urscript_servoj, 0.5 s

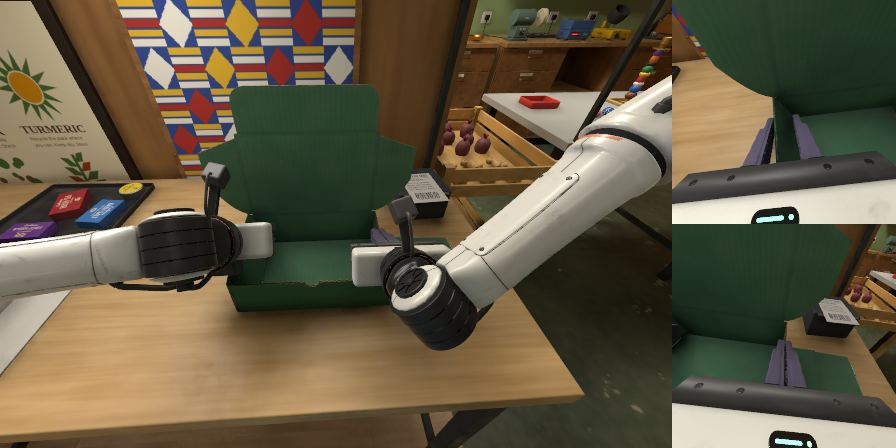R joints 115 29 -133 137 -152 89 -49, 502 -178 836, 87 -15 -46, -17 -99 0, 2. L joints 88 32 -94 116 -141 76 -96, 557 52 823, 73 -15 -67, -17 -99 4, 34. Torso joints 203. Base. Camera 151 -18 1182, 75 -17 -64, -22 -98 0
servoj([2.0098, 0.5144, -2.3194, 2.3990, -2.6549, 1.5585, -0.8553]) # right
rq_move(252) # right
servoj([1.5307, 0.5500, -1.6367, 2.0327, -2.4675, 1.3186, -1.6689]) # left
rq_move(187) # left
set_torso([0.203])
set_base([0.000, 0.000, 0.0000])

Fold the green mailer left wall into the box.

servoj([2.0035, 0.5199, -2.3233, 2.3920, -2.6370, 1.5261, -0.8658]) # right
rq_move(255) # right
servoj([1.5205, 0.5523, -1.6663, 2.0242, -2.4995, 1.3250, -1.6769]) # left
rq_move(255) # left
set_base([0.000, 0.000, 0.0003])
